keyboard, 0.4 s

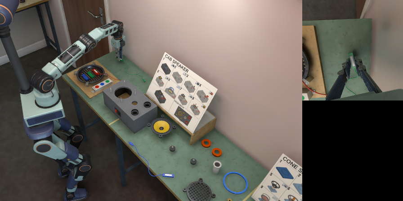R -228 1483 1864, 0 100 0, 60 0 80, 17. Base. Camera 1532, 1 72 69, 100 -1 0

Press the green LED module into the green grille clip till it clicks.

> a46 r12 s39 k1 e3 x17
